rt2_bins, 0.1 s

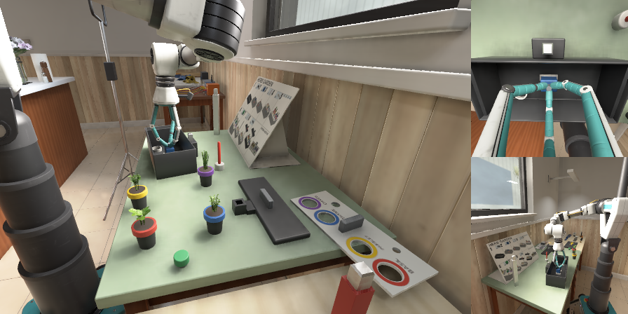R 396 74 59, -5 3 -100, -65 -76 1, 6, tips 0 -11 199, 8 4 199, -8 4 199. Base. Camera 140 -704 362, 53 74 -41, 82 -58 1

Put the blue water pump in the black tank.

0 128 128 127 127 126 128 224 128 128 128 128 128 128 128 128 128 128 128 128
